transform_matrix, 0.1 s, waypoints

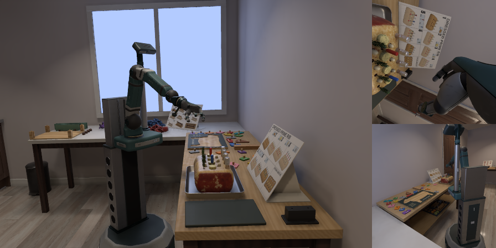R 679 -29 324, 67 -57 -47, 65 76 0, 39, tips 15 9 125, 15 84 126, 7 43 74. Base. Camera 1600 -1006 559, -70 69 -19, 71 71 -3
matrix: -0.356 0.651 0.670 0.679 0.307 0.759 -0.574 -0.029 -0.883 0.002 -0.470 0.324; gripper: 0.039; thumb: 0.015 0.009 0.125; index: 0.015 0.084 0.126; middle: 0.007 0.043 0.074
base: 0.000 0.000 0.000

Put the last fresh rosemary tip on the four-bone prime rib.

done
